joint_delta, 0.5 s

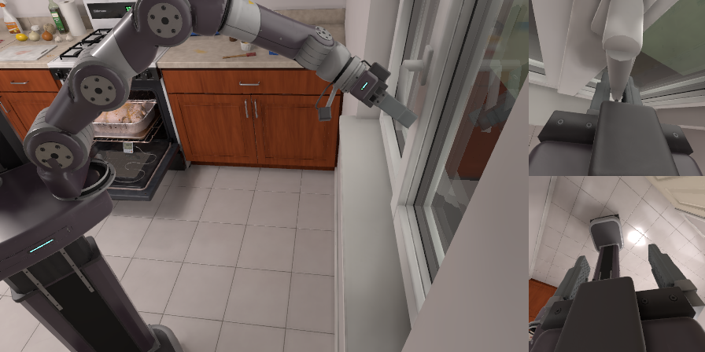R joints 0 19 -18 124 0 55 0, 397 -192 1354, 0 0 -100, 0 -100 0, 94. L joints 66 47 -5 75 -106 -31 115, 440 738 1384, 74 42 -53, 65 -65 39, 23. Torso joints 974. Camera 759 193 1757, -63 41 -66, 59 80 -7

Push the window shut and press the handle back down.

R497493500506499500504500 L495492504510383633424477
